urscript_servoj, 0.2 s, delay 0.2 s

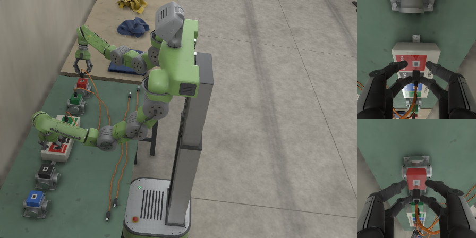R joints 35 45 21 34 143 140 -84, 575 -460 153, 2 31 -95, -100 2 -2, 36, tips 18 -26 146, 18 26 147, -18 14 144, -18 -15 144. L joints 1 26 14 71 145 141 -50, 595 125 113, 1 -32 -95, 100 -2 2, 36, tips 18 26 146, 18 -26 146, -18 -15 144, -18 14 144. Torso joints 746. Base. Camera 73 1337 1502, -6 -73 -68, -99 -3 12
servoj([0.6092, 0.7831, 0.3684, 0.5921, 2.4928, 2.4347, -1.4599]) # right
rq_move(182) # right
set_thumb([0.018, -0.026, 0.146]) # right
set_index([0.018, 0.026, 0.147]) # right
set_middle([-0.018, 0.014, 0.144]) # right
set_ring([-0.018, -0.015, 0.144]) # right
servoj([0.0175, 0.4597, 0.2415, 1.2376, 2.5343, 2.4598, -0.8738]) # left
rq_move(182) # left
set_thumb([0.018, 0.026, 0.146]) # left
set_index([0.018, -0.026, 0.146]) # left
set_middle([-0.018, -0.015, 0.144]) # left
set_ring([-0.018, 0.014, 0.144]) # left
set_torso([0.746])
set_base([0.000, 0.000, 0.0000])

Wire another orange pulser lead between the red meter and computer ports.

servoj([0.6127, 0.8006, 0.3380, 0.5803, 2.5126, 2.4152, -1.4517]) # right
rq_move(183) # right
set_middle([-0.018, -0.004, 0.136]) # right
set_ring([-0.018, 0.004, 0.135]) # right
servoj([0.0183, 0.4635, 0.2252, 1.2322, 2.5559, 2.4277, -0.8570]) # left
set_middle([-0.018, 0.004, 0.135]) # left
set_ring([-0.018, -0.005, 0.135]) # left
